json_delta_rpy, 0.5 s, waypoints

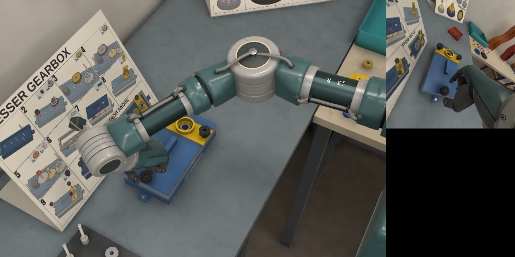R 565 8 92, 0 1 -100, -25 -97 -1, 26, tips 12 19 124, 15 76 125, 6 44 66, -10 41 58, -22 41 53. Base. Camera 171 486 1043, 30 -53 -79, -87 -50 0

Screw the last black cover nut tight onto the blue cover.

{"arm": {"position": {"x": -53.7, "y": -0.3, "z": 64.0}, "rotation": {"roll": -0.3, "pitch": -0.3, "yaw": 35.8}, "grip": 0.41, "thumb": {"thumb_x": 3.0, "thumb_y": -10.0, "thumb_z": 1.0}, "index": {"index_x": -0.4, "index_y": 7.5, "index_z": 0.0}, "middle": {"middle_x": 0.0, "middle_y": 0.3, "middle_z": 7.2}, "ring": {"ring_x": 0.0, "ring_y": -0.4, "ring_z": 5.0}, "little": {"little_x": 0.2, "little_y": -0.9, "little_z": 4.8}}, "base": {"forward": -0.1, "left": 0.0, "turn_left": 0.0}}
